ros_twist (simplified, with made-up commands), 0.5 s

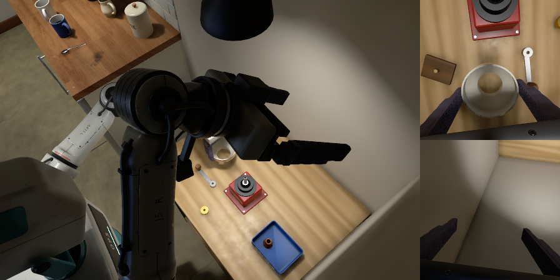R 554 -142 699, 77 -18 -62, 8 98 -18, 128. L 579 197 96, 0 0 -100, -99 -12 0, 103. Base. Camera 325 -302 1092, 20 48 -85, 84 -53 -10

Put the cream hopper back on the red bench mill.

right_twist: {linear: {x: 0.000, y: 0.000, z: 0.000}, angular: {x: 0.00, y: 0.00, z: 0.00}}
right_gripper: {position: 0.128}
left_twist: {linear: {x: -0.004, y: -0.052, z: 0.226}, angular: {x: 0.00, y: 0.00, z: 0.00}}
left_gripper: {position: 0.097}
cmd_vel: {linear: {x: 0.000, y: 0.000}, angular: {z: 0.000}}
